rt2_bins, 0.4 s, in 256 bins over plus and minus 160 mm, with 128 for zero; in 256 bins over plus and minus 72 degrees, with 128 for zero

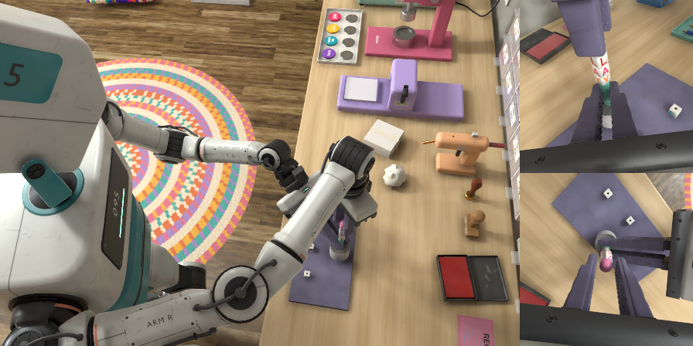R 567 31 164, 0 0 -100, -40 92 0, 26. L 567 31 70, 51 -70 -51, -81 -59 0, 11. Base. Camera 426 -428 1111, -3 55 -84, 99 -9 -9

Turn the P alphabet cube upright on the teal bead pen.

0 128 128 128 128 128 127 254 128 128 128 128 128 128 255 128 128 128
